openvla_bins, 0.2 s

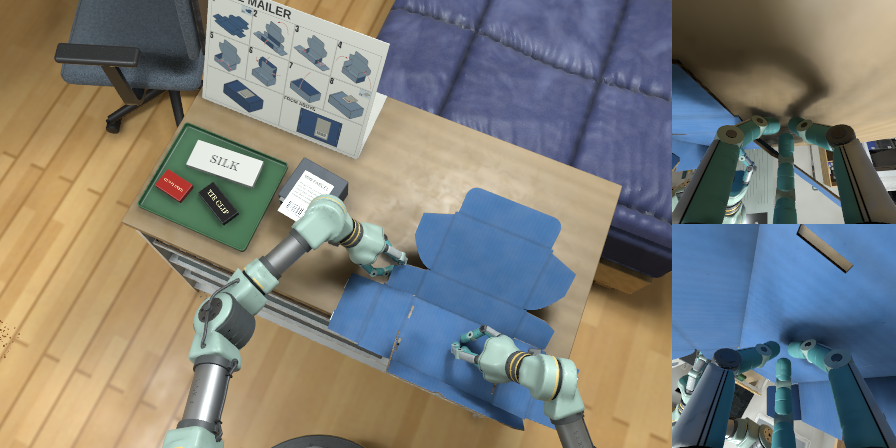R 270 258 1276, -49 -8 87, -43 89 -16, 12, tips 0 -14 146, 12 7 146, -12 6 147. L 133 86 1340, 65 42 63, -7 -80 60, 10, tips 0 14 147, 12 -7 146, -11 -3 145. Base. Camera 2052, 0 -34 -94

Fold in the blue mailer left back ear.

128 128 128 128 128 128 67 128 128 128 128 128 128 128 128 128 126 134 121 131 126 128 22 128 128 128 128 128 128 128 127 129 128 128 128
